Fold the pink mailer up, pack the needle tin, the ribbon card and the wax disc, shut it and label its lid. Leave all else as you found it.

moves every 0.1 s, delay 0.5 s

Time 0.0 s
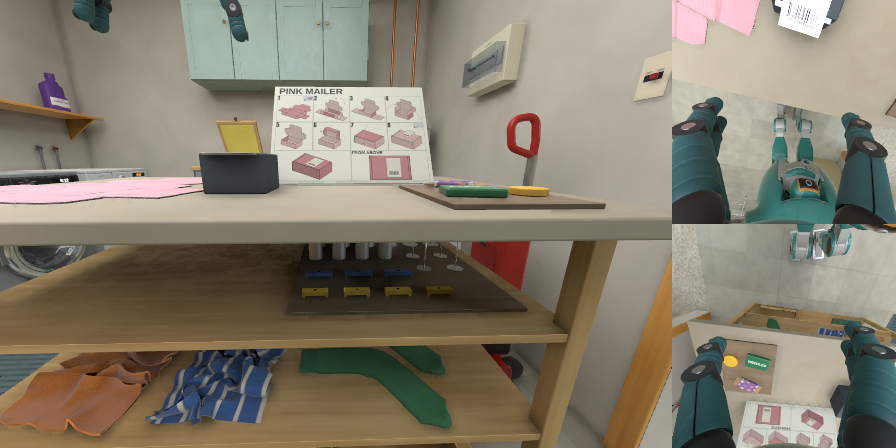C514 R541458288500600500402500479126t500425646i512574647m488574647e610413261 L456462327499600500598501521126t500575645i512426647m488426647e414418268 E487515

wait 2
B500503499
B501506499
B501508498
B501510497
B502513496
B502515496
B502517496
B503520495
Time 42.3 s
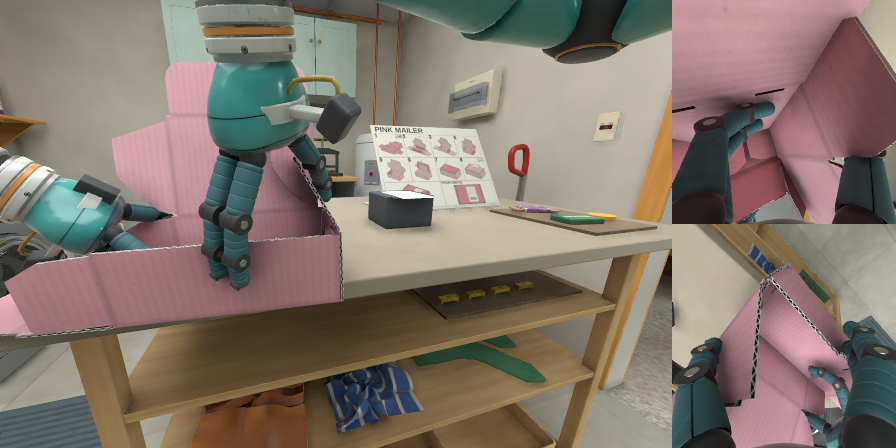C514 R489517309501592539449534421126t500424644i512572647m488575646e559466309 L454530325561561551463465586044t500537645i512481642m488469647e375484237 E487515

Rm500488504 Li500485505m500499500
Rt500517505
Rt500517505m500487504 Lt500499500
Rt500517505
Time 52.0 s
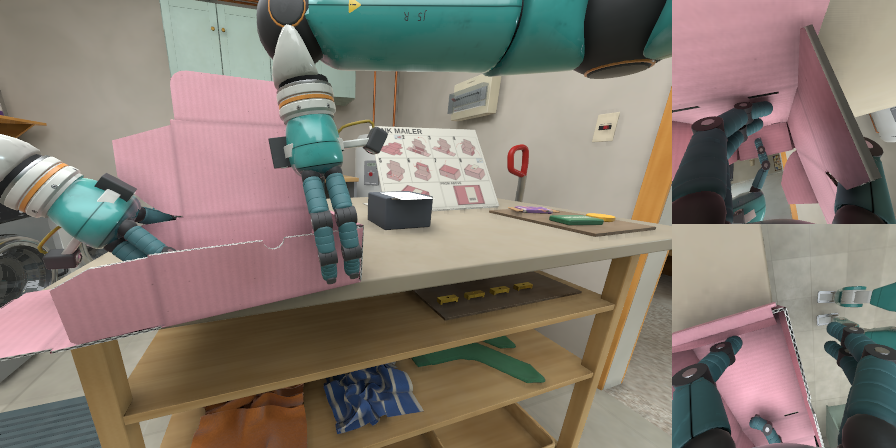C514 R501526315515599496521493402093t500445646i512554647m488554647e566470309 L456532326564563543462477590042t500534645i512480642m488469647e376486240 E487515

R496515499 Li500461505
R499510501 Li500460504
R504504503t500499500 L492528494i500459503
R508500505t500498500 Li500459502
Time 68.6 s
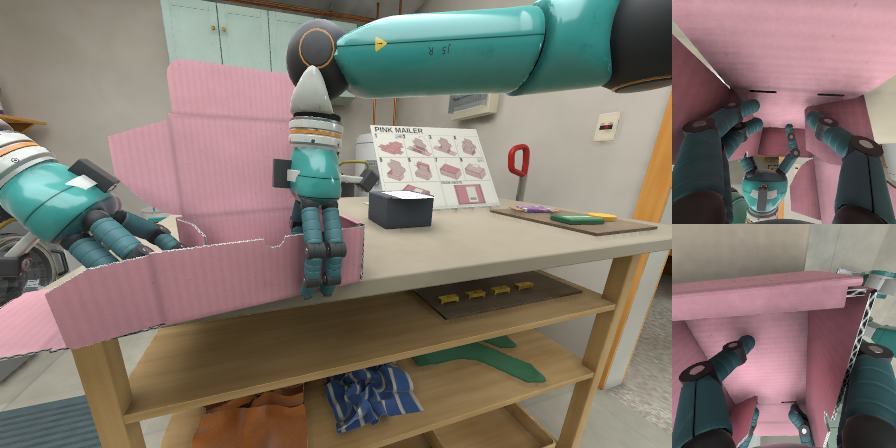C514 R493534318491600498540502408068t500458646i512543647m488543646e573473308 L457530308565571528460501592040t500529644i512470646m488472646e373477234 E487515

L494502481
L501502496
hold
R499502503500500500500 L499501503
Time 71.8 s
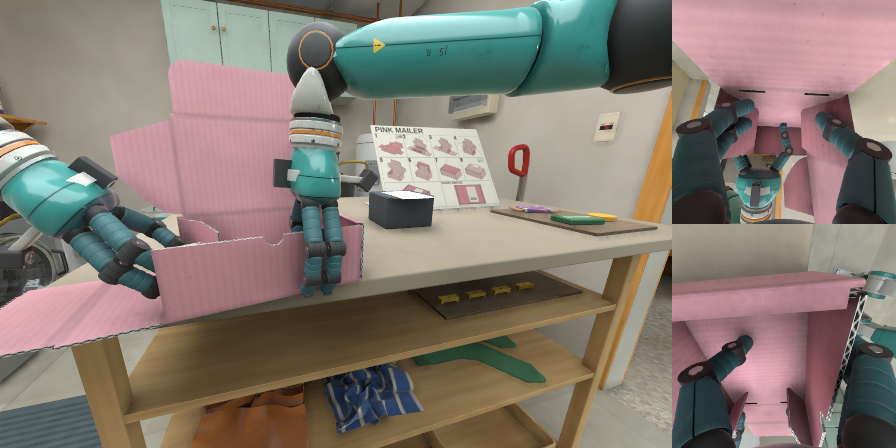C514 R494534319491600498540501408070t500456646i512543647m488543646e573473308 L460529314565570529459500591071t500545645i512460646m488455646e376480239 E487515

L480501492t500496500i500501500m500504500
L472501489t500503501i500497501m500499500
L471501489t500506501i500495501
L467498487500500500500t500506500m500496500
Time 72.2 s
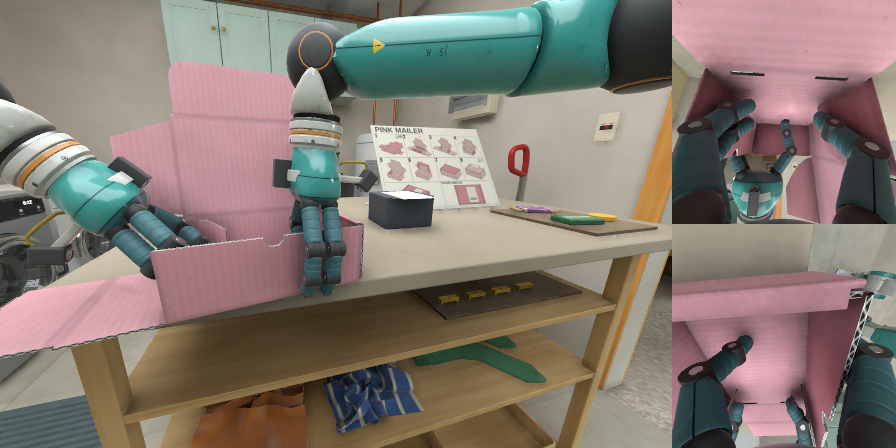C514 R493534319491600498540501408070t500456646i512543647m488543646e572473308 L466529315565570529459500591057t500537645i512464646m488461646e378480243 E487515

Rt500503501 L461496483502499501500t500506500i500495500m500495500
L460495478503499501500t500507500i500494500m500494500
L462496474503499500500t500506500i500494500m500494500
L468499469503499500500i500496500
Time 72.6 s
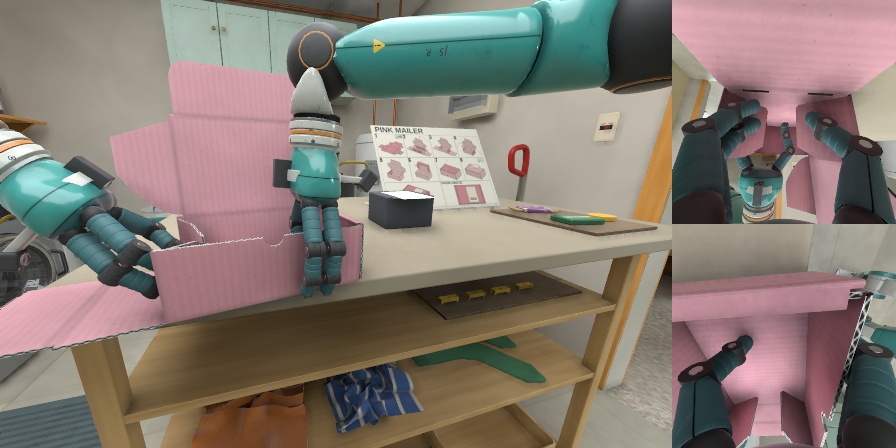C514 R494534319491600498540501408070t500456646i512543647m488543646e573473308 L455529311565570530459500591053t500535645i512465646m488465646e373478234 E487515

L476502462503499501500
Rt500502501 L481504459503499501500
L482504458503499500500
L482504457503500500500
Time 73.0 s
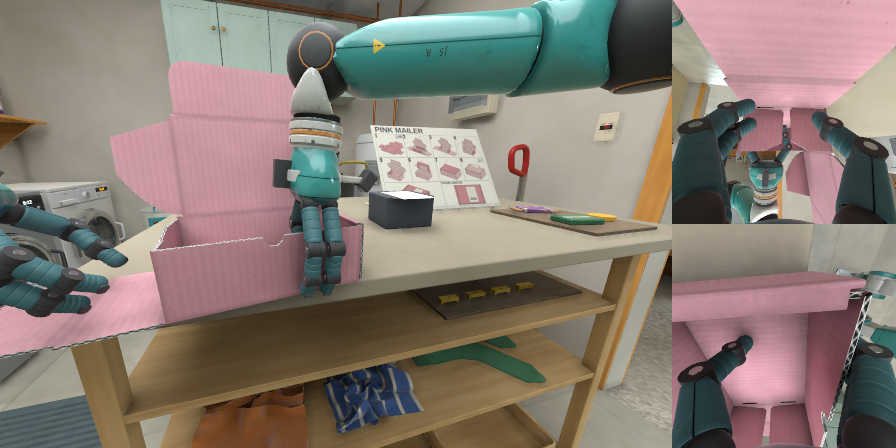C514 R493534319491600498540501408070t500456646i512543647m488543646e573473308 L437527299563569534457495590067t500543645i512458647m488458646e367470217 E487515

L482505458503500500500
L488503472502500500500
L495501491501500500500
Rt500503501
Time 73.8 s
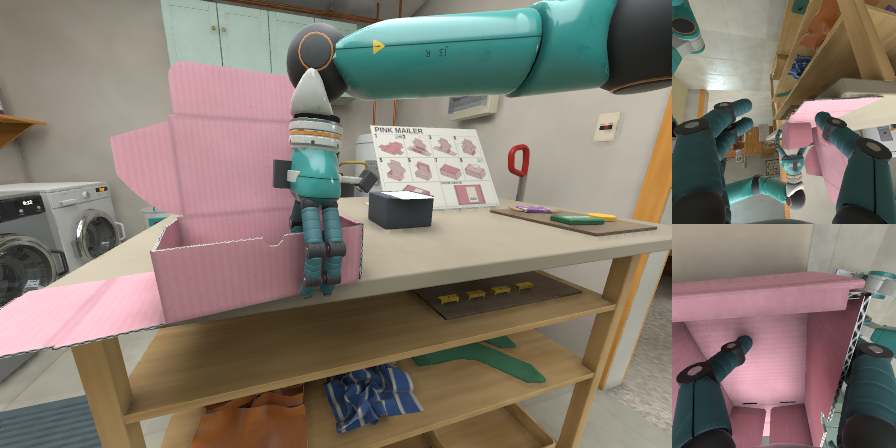C514 R493534319491600498540501408070t500456645i512543647m488543646e572473308 L424529270561567542454487588070t500544645i512457647m488457646e373441191 E487515

L499501502
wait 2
L498521503
L497539504
L498536503
L502524503
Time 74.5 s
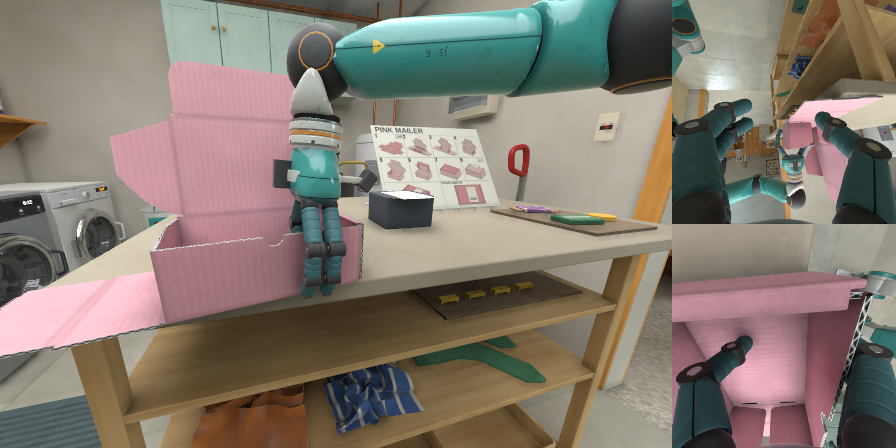C514 R493534319491600498540501408070t500456645i512543647m488543646e572473308 L423529270562567541454488588070t500544645i512457647m488457646e373441191 E487515

L517512509
L531500515
Rt500503502 L523478515498499503500
L508460512497499506500
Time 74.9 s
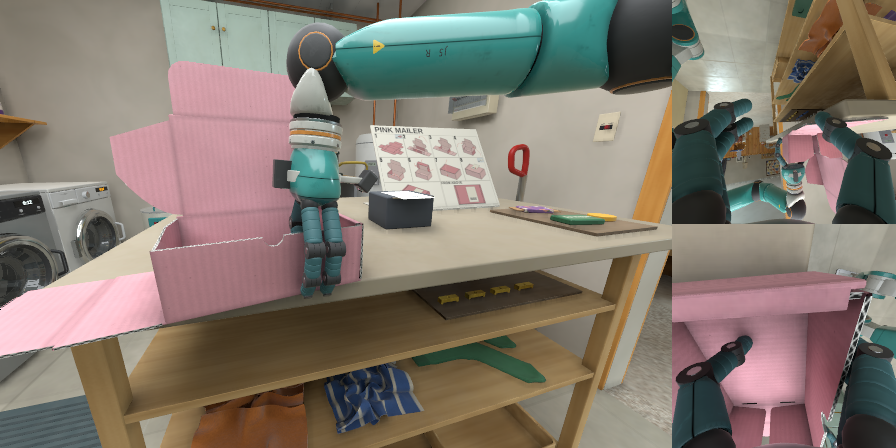C514 R494534319491600498540501408070t500456645i512543647m488543646e573473308 L423541271562567541455488588070t500544645i512457647m488457646e369451195 E487515

L505455514497499508500
L510458519496499509500
L517463525496499509500e498507521
L523469528496498509500
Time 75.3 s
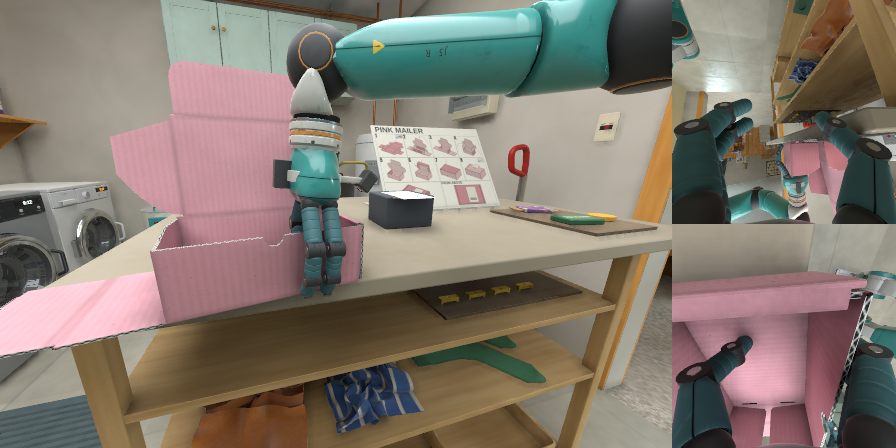C514 R494534319491600498540501408070t500456645i512543647m488543646e573473308 L432539275561568541455488588070t500544645i512457647m488457646e367456198 E487515

L532475527496498510500t500501501
L538481524496498510500
L542489522496498510500
L543497522496498511500
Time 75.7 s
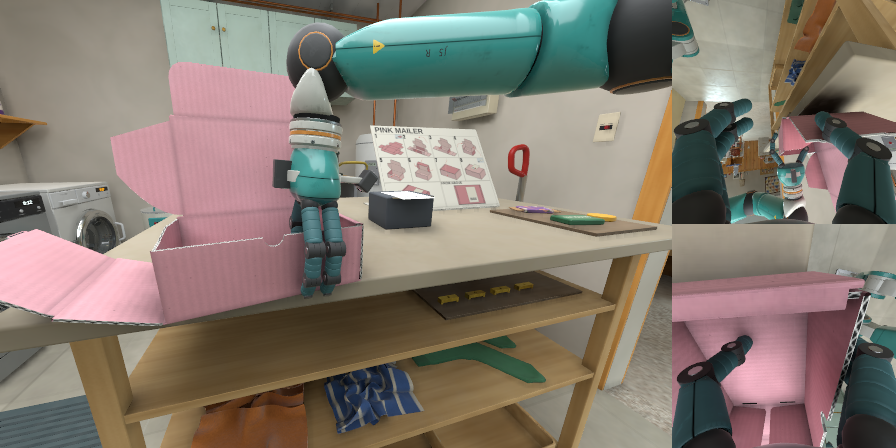C514 R493534319491600498540501408070t500456646i512543647m488543646e572473309 L436521282551578537456486589070t500544645i512457647m488457646e368453201 E487514

L533501518495499511500
Rt500503501 L520500514494499509500e526499545
L513500512494499508500
L513500513494500509500
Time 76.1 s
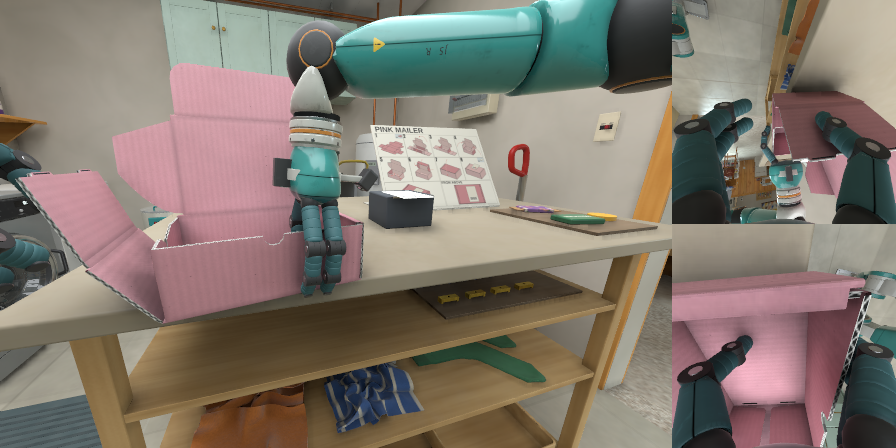C514 R494533319491600498540501408070t500456646i512543647m488543646e573473309 L454512293534588534456483588071t500545646i512457647m488457646e371463228 E487515

L518505517491500510500t500501499
L523512520488501511500
L521521518485501511500e544498538
L515527513485500510500e539501529
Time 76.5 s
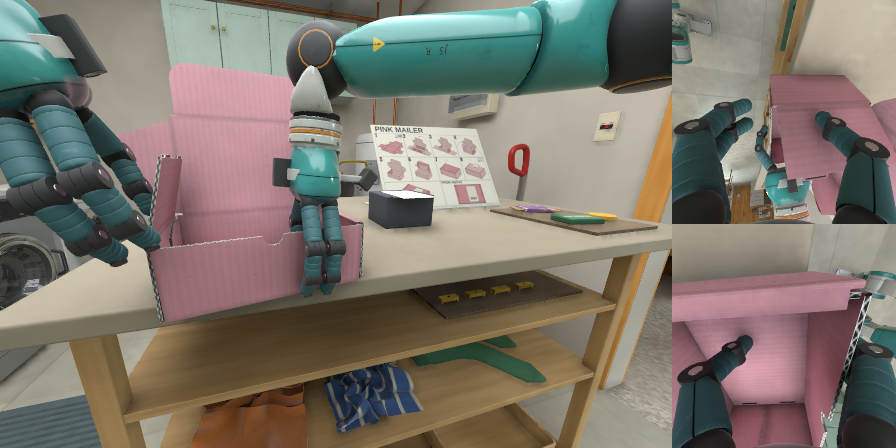C514 R494533319492600498540501408070t500456646i512543647m488543646e573473309 L462512298521594528456484588069t500544646i512457647m488457646e382464250 E487515

L506525508487500508500
L498521503489501505500
L494518501490500503500t500499500
L493517500491500503500t500499501
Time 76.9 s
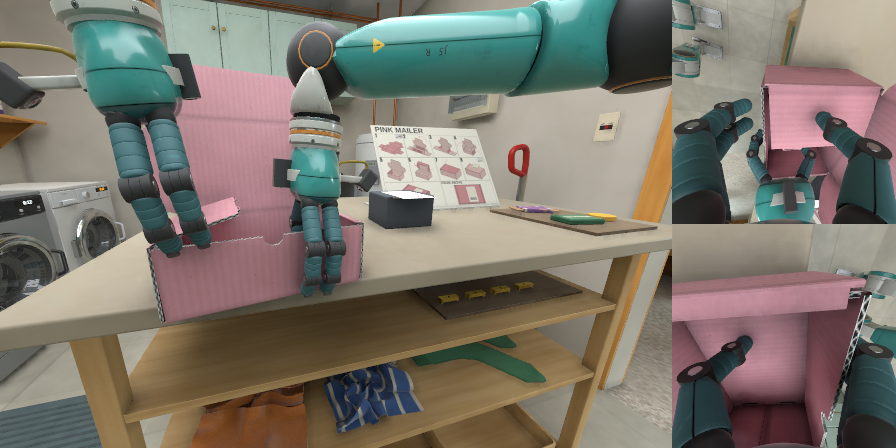C514 R493534319491600498540501408070t500456646i512543647m488543646e572473308 L470516305505599512458491591071t500545645i512457647m488457646e399463267 E487515

L491517498493500503500
L489516497496500503500t500499501
L490513497
L492511498499499501500
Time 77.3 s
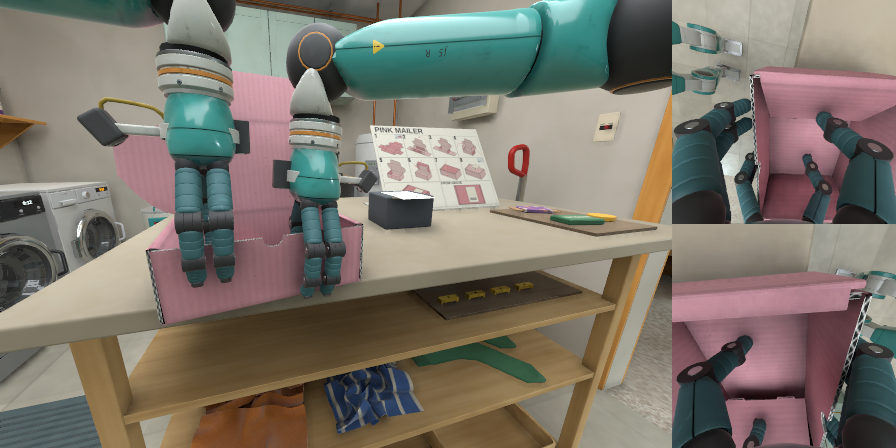C514 R493534319491600498540501408070t500456646i512543647m488543646e572473308 L470525306495600495459502591071t500545645i512457647m488457646e408467273 E487515

L489509497
L485508495
Rt500504501 L483505495
L483503495
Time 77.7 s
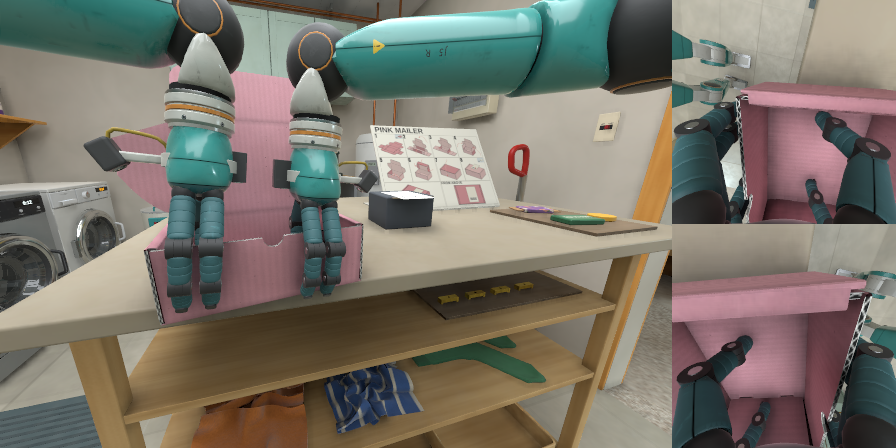C514 R493534319491600498540501409070t500456645i512543647m488543646e572473308 L467530305491599490460506591070t500544646i512457647m488457646e408469273 E487515

L486499496
L490495498
L496490500
L498487501
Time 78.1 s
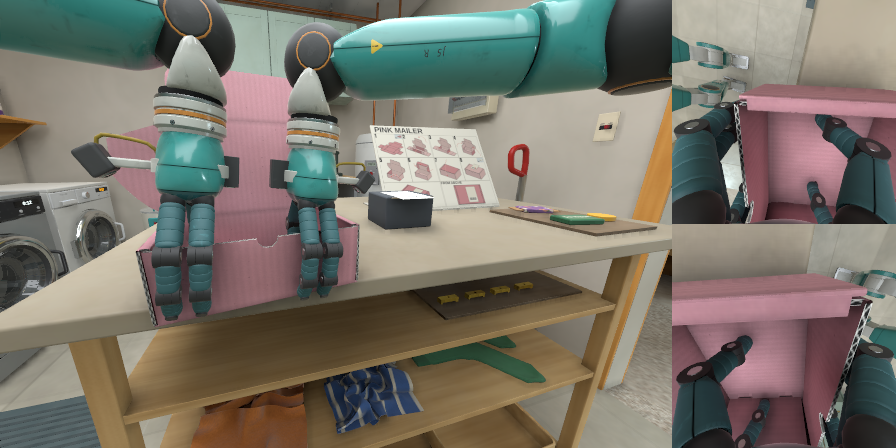C514 R492534318490599497542501409070t500456645i512543647m488543646e572473308 L465531304491599491461505592070t500544646i512457647m488457646e405469272 E487515

L497490502
hold
Lt500499499
hold
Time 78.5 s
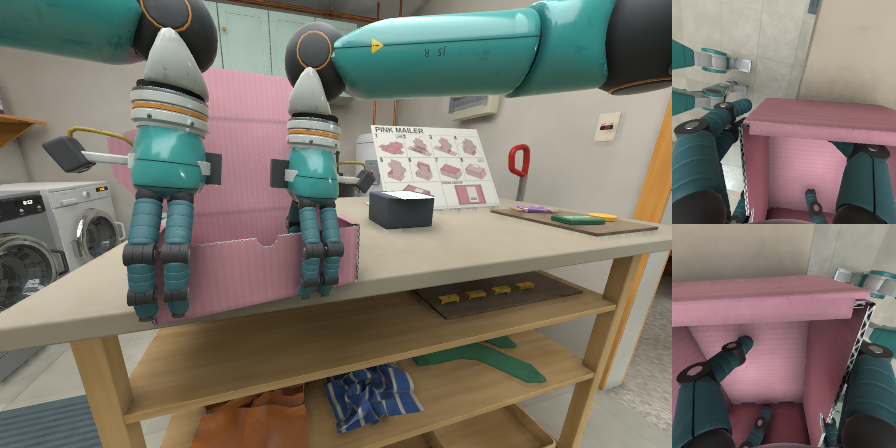C514 R493534318491600497542501409069t500456645i512543647m488543646e572473308 L462529302491599488460507591070t500544646i512457647m488457646e403468271 E487515

Rt500503502 L498498501t500500499
L498494503496499499500
Rt500502502 L498489504492498497500
L498484505487498494500
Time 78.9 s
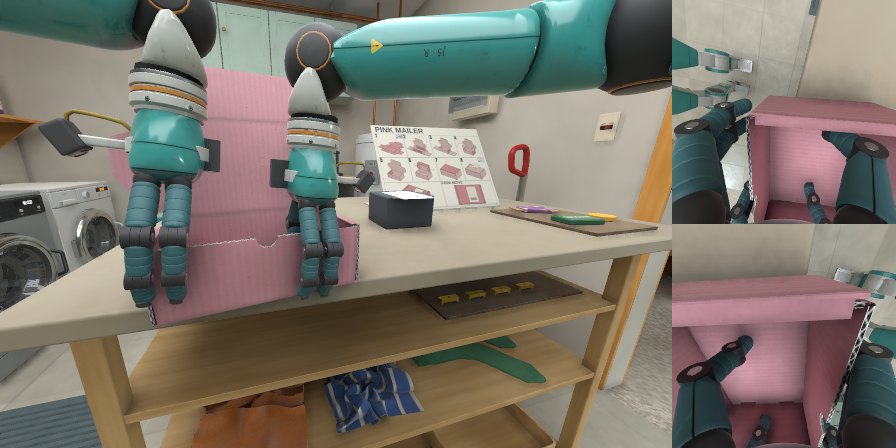C514 R493534318491600497542501409069t500456645i512543647m488543646e572473308 L462527303491599488460507591069t500543646i512457647m488457646e404467271 E487515

R506518499 L499481506482498492500t500497500i500503500m500503500e510494506
Rt500503501 L497485510485498494500t500496500e512489507
L494491515490498496500t500491500i500507500m500507500e512488506
L493495515493499497500t500486498i500511499m500511499e510492505
L494498513495499498500t500502500i500499500m500500501e508494503
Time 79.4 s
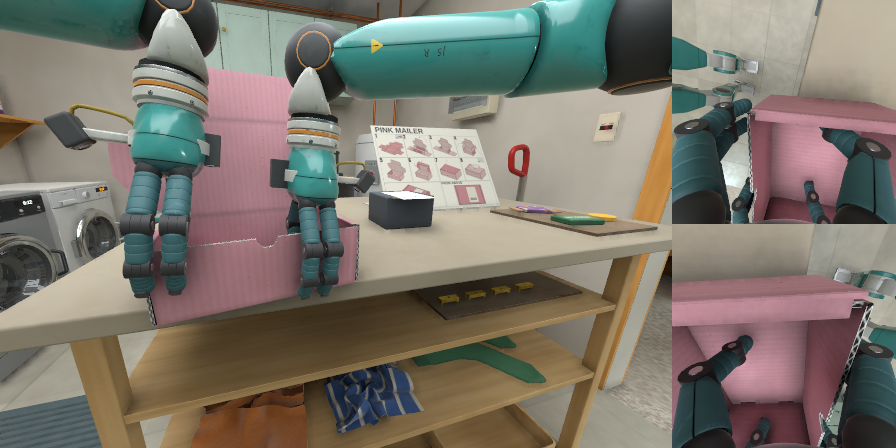C514 R493534318491600497542501409070t500456646i512543647m488543646e572473308 L462524303494598479459517590070t500544645i512457647m488457646e405467272 E487515

L496505508497499499500t500507500i500497500e504498501
L497509504t500512501e500498499
L497513502t500509501m500498500
L497513502t500508501
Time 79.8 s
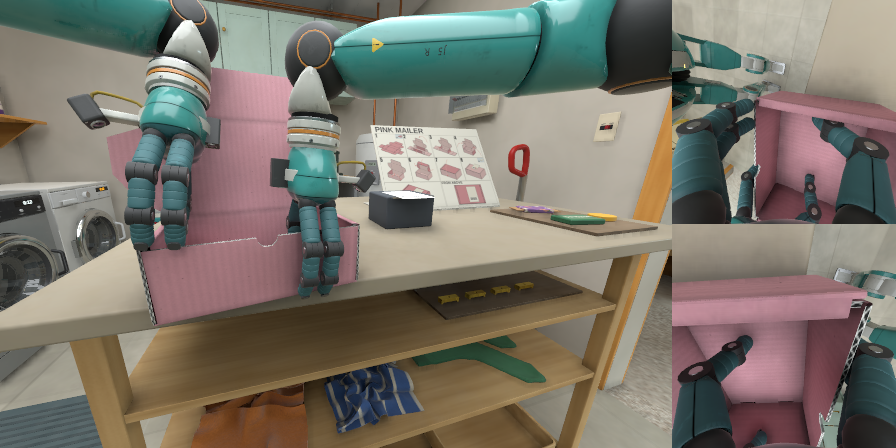C514 R493534318491600497542501409070t500456646i512543647m488543646e572473308 L461518307503591459460538583059t500537645i512461647m488461646e411463274 E487515

Rt500503500 L498516501
L499518501
L499516500i500504502
Rt500503501 Lt500499500i500505503m500501500
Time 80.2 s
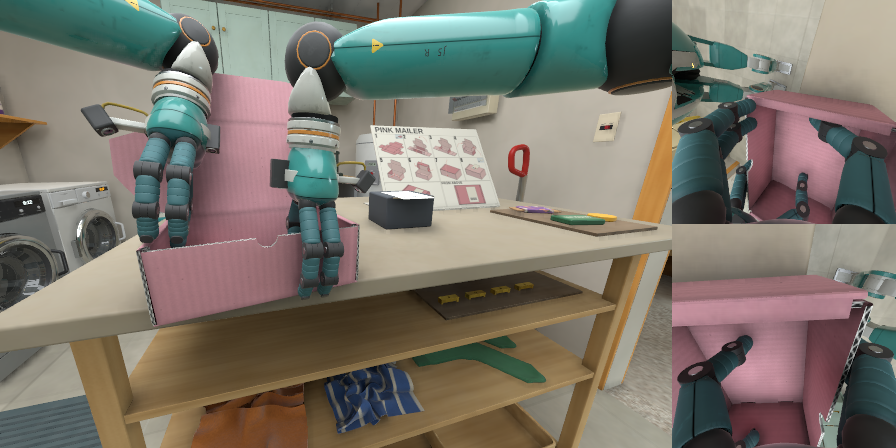C514 R493534318491600497542501409070t500456646i512543647m488543646e572473308 L460519309505590456460542582062t500539645i512460646m488461647e412462275 E487515

Lt500494499i500508502m500504499
Rt500503502 Lt500489499i500511502m500507499
L501513499t500489499i500513502m500508499
L508508499t500493499i500511502m500503499
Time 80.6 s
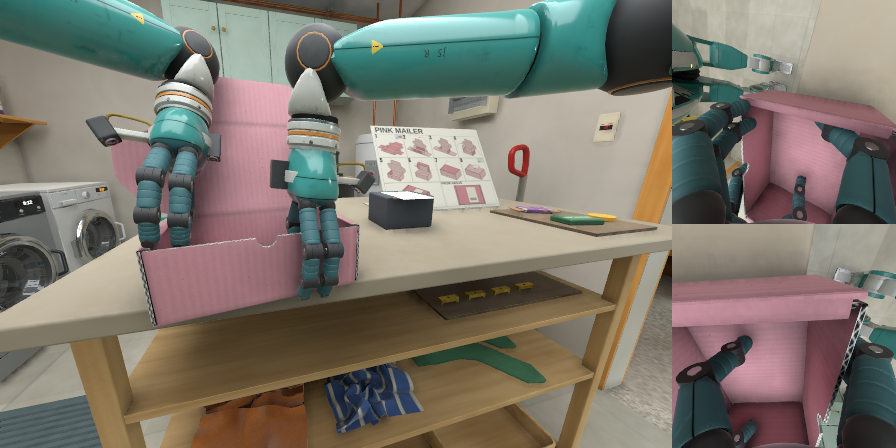C514 R493534318491600497542501409070t500456645i512543647m488543646e572473309 L459521310505589454461544581068t500543646i512455644m488461647e413464276 E487515

L515501500504499501500t500501501i500505503m500498501
L509486495509496497500i500507503
L495468489514494491500t500504501i500505501m500497501
Rt500503502 L478466489518491485500
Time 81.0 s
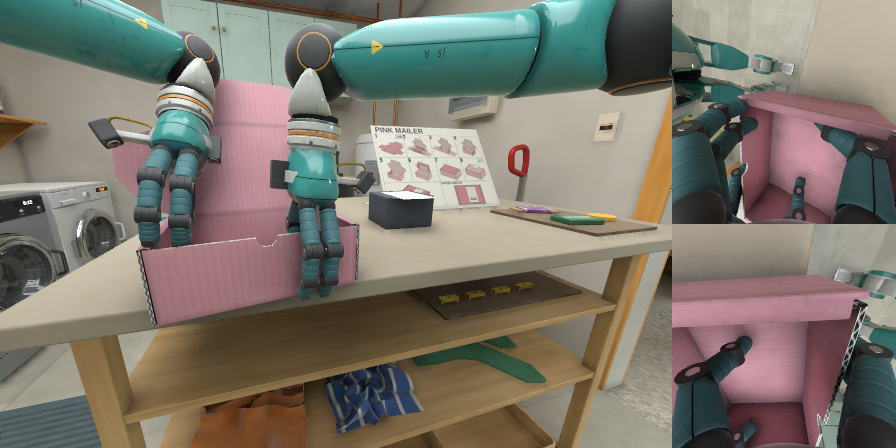C514 R493534318491600497542501409070t500456645i512543647m488543646e572473309 L459521310506588453461545580061t500538645i512454644m488465646e414464276 E487515

L467473494521489482500
L457483500521488481500
L455490505521488480500
L455495507521488480500
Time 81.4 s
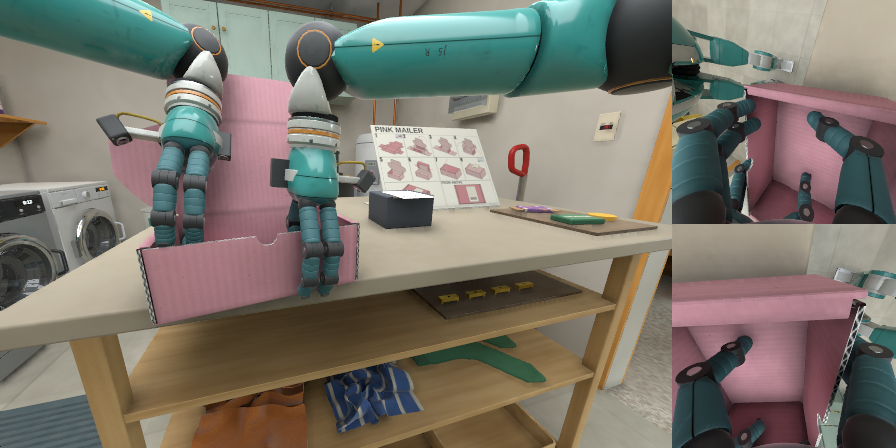C514 R492533318490599497542501409070t500456645i512543647m488543646e572473308 L462517307510591460460540582056t500536646i512461647m488465647e406459271 E487515

L455497508521489480500
L457500514522489481500
L461503522521489481500
L467508529518490483500
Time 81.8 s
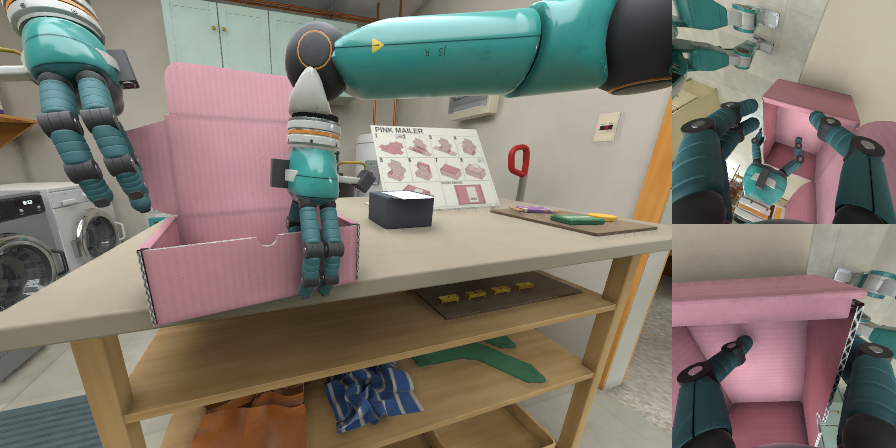C514 R493534318491600497542501409070t500456646i512543647m488543646e572473309 L448506306540592494455525586056t500537646i512464647m488464647e380458245 E487515

L473512535514492487500e498517498
L481514538508495493500
L489512539503498498500
L510508532
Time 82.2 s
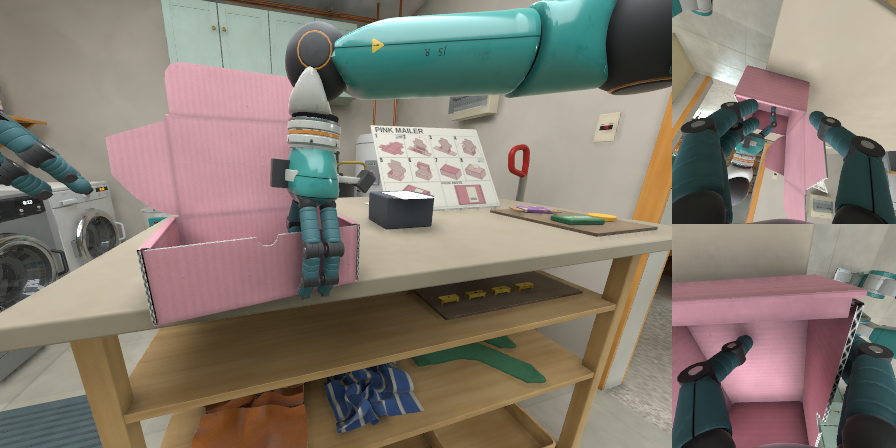C514 R493534318491600497542501409070t500456646i512543647m488543646e572473309 L430504311563572530446512583056t500537646i512464647m488464647e369462222 E487515

L530504520
Rt500503501 L532500500500506500500
L526498482500513499500
L526497479500515499500
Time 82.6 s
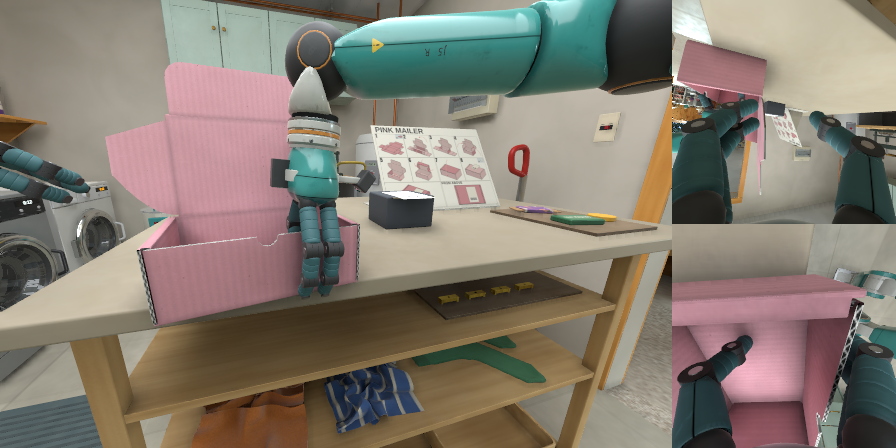C514 R493534318491600497542501409070t500456646i512543647m488543646e572473309 L420508326569554548439508579056t500537646i512464647m488464647e370470227 E487515

L527496483500513499500m500497500
L526494490500508499500
L524490497m500496500
L519485505m500495501
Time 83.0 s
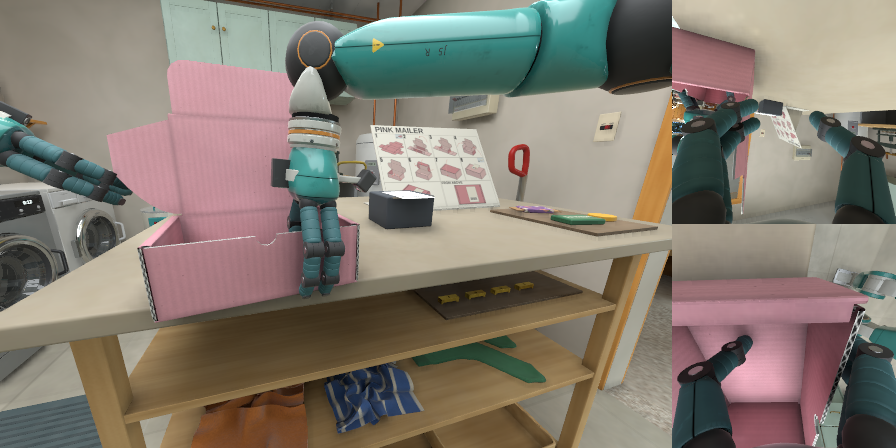C514 R493534318491600497541501409070t500456646i512543647m488543646e572473308 L431509329574553541448507585055t500537646i512464647m488466647e372472232 E487515

L516482510t500496500i500503500m500501501
Rt500505500 L516486511t500495500i500505500m500504501
L517494511t500495500i500505500m500505500
L516499511t500494500i500505500m500506500
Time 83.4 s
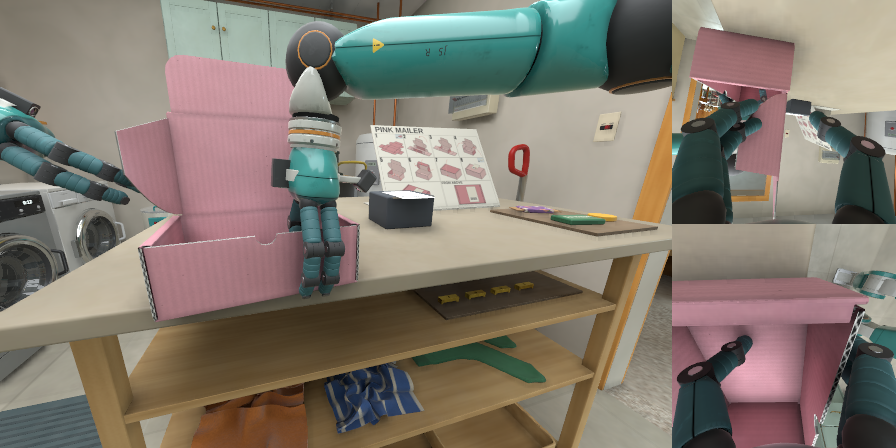C514 R493534318491600497541501409070t500455646i512543647m488543646e572473308 L441506323579553532459507591055t500537646i512464647m488467646e373472234 E487515

Rt500505501 L515501511t500494500i500505500m500506500
L513502510t500494500i500505500
L511502509t500494500i500505500m500500499
Rt500505502 L508502508t500494500i500505500m500499500
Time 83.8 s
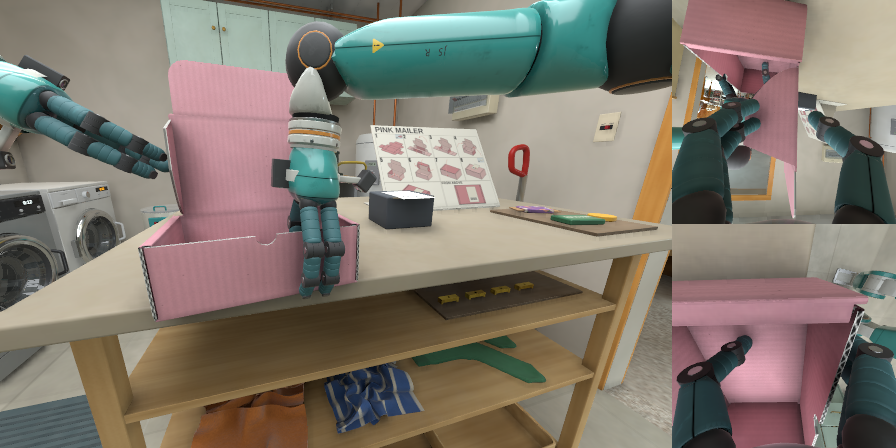C514 R493534318491600497541501409071t500455645i512543647m488543646e572473308 L448500326579553531459507591050t500534646i512467647m488467647e375470239 E487515

L505502507t500494500i500505500
L504502506t500494500i500505500
Rt500506502 L504502505t500494500i500505500
L504501504t500494500i500505500
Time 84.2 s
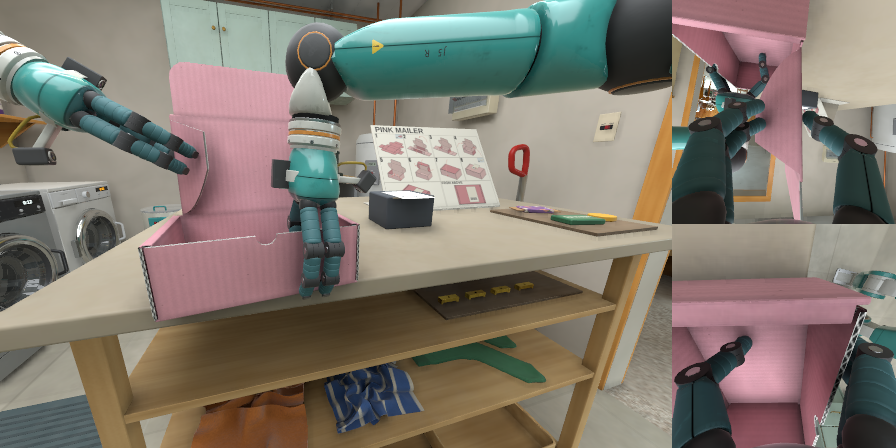C514 R493534319491600497541501409070t500455645i512543647m488543646e572473308 L454499330579553531459507591038t500528646i512472647m488473647e378471244 E487515

L503501503t500500499i500505500
L502501502t500493497i500505498m500506498
L502501502t500485493i500511496m500512497
Lt500477490i500516494m500518495
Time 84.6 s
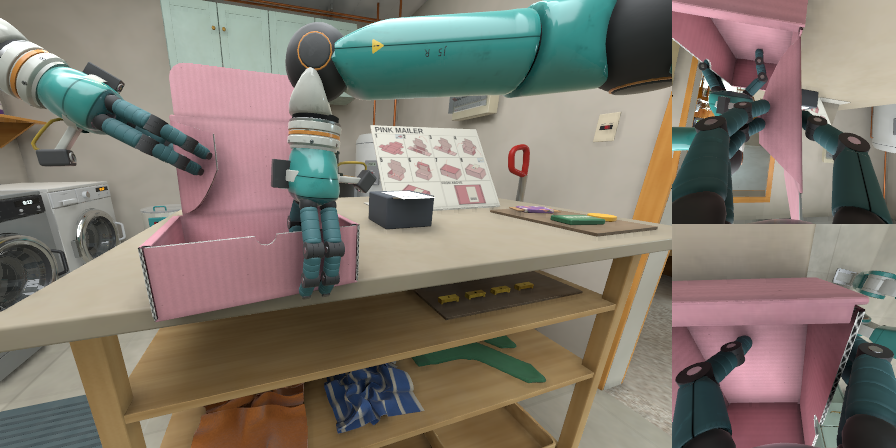C514 R493534319491600497541501409071t500455645i512543647m488543646e572473308 L457500332579553532459507591029t500521646i512478647m488471647e379471246 E487515

L501501502t500481491i500515494m500514496
L500501502t500487495i500513496m500510498
Lt500492497i500510496m500505499
Lt500494499i500509498m500504500
